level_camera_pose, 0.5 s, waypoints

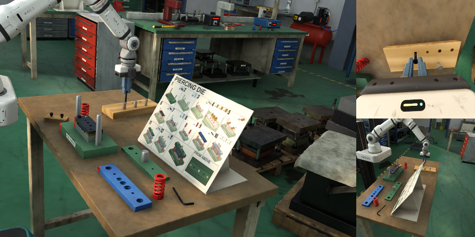R -177 551 1669, 0 100 0, 77 0 63, 12. Base. Camera 652, 4 37 93, 99 -11 0
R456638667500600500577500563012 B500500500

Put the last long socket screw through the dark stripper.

R453625650500600500554500584000 B500500501
